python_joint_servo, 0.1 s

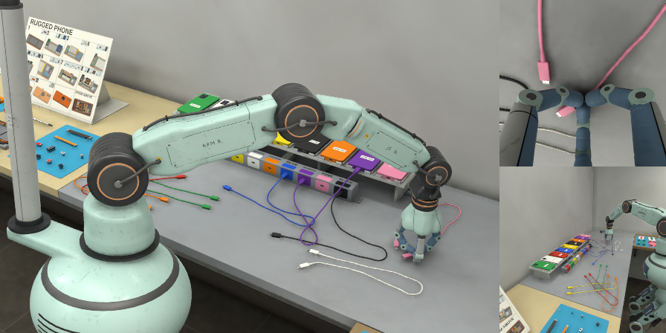R joints 51 66 52 7 57 45, 403 -523 6, 0 1 -100, -17 -99 -1, 4, tips 0 -8 133, 11 6 130, -7 5 133. Torso joints 282. Base. Camera -865 -771 1019, 74 41 -53, 48 -87 0
arm.servo_j([0.883, 1.155, 0.914, 0.126, 1.000, 0.791])
arm.gripper.move(0.004)
arm.move_thumb(0.000, -0.008, 0.133)
arm.move_index(0.011, 0.006, 0.130)
arm.move_middle(-0.007, 0.005, 0.133)
torso.move(0.282)
base.move(0.000, 0.000, 0.000)

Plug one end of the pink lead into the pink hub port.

arm.servo_j([0.885, 1.134, 0.918, 0.124, 1.020, 0.791])
arm.gripper.move(0.000)
arm.move_thumb(0.000, -0.004, 0.130)
arm.move_index(0.010, 0.006, 0.130)
arm.move_middle(-0.003, 0.001, 0.130)
